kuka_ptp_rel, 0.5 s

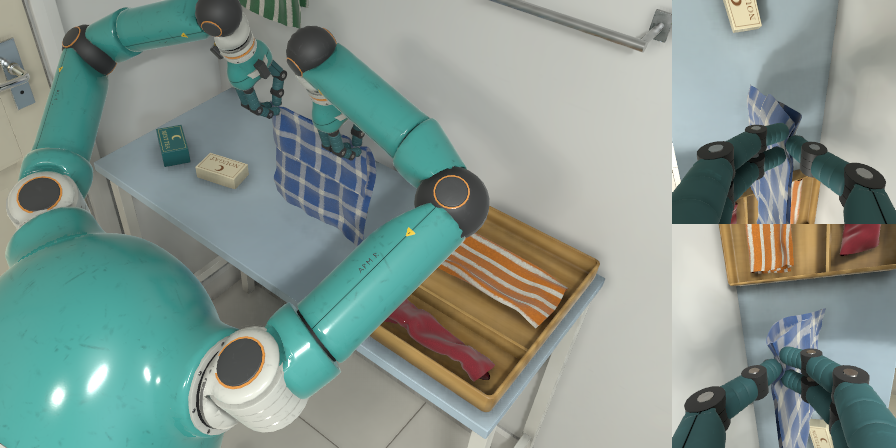R joints 143 49 -68 97 -87 102 80, 527 -21 276, 41 0 -91, -91 0 -41, 0, tips 0 -11 146, 12 4 147, -12 5 148. L joints 132 72 -57 110 -86 104 68, 525 170 275, 42 -1 -91, 91 0 42, 0, tips 0 11 145, 12 -4 146, -12 -5 146. Torso joints 311. Base. Camera -205 -614 966, 56 48 -68, 66 -75 1

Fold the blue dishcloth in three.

R: PTP_REL {A1 -2.83, A2 0.12, A3 -1.11, A4 1.31, A5 -2.48, A6 -2.28, A7 0.26}
L: PTP_REL {A1 -3.25, A2 0.13, A3 -1.03, A4 1.41, A5 -3.15, A6 -2.84, A7 -0.06}
L: GRIP(0.2)
